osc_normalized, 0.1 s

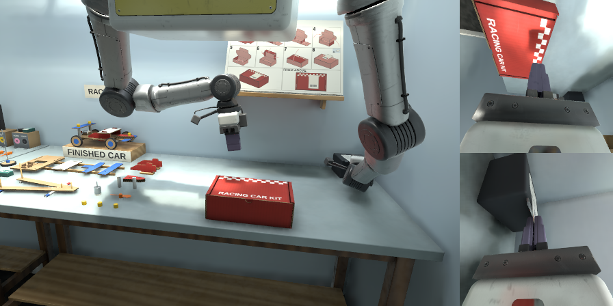R 582 -390 78, 99 -13 0, 0 0 100, 0. L 255 9 182, 2 -17 -99, 99 12 0, 0. Base. Camera -525 -188 395, 93 25 -28, 27 -96 4

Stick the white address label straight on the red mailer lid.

[0.000, 0.000, 0.000, 0.000, 0.000, 0.000, 1.00, 0.000, 0.000, 0.000, 0.000, 0.000, 0.000, 1.00, 0.000, 0.000, 0.000]
